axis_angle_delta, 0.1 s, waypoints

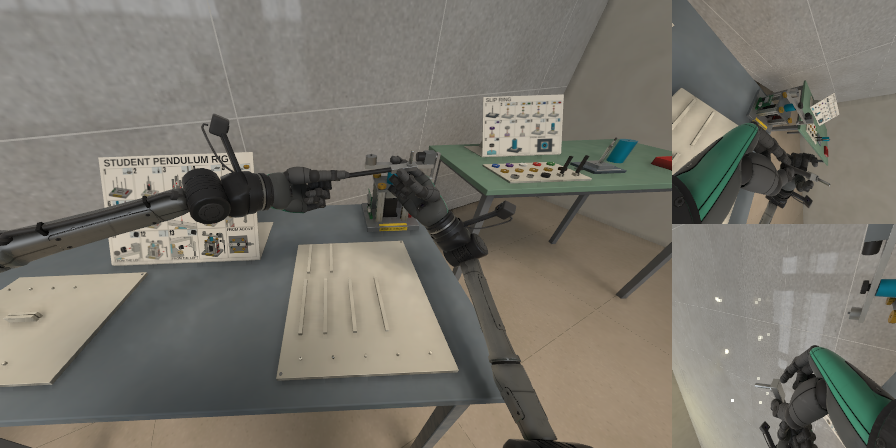R 617 -62 1053, -30 70 65, 95 20 22, 14, tips 15 26 124, 16 68 125, 6 44 73, -10 40 66, -21 39 59. L 592 45 1045, 18 -98 11, -84 -9 53, 0, tips 15 -38 124, 16 -55 126, 7 -45 63, -10 -42 56, -22 -42 51. Base. Head 6 21. Camera 203 10 1209, 81 10 -57, 10 -99 -3

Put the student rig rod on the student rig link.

right position: 0.0 -0.1 0.0; rotation: -0.89 -0.11 -0.45 0.1; gripper: 1.4; thumb: 0.0 0.0 0.0; index: 0.0 -0.1 0.0; middle: 0.0 0.0 0.1; ring: 0.0 0.0 0.0; little: 0.0 0.0 0.0
left position: 0.0 0.0 0.1; rotation: -0.17 0.98 -0.12 10.8; thumb: 0.4 -2.8 -1.3; index: 0.6 2.8 -1.4; middle: 0.0 0.0 0.0; ring: 0.0 0.1 0.1; little: 0.1 0.1 0.1
base: 0.0 0.0 0.0
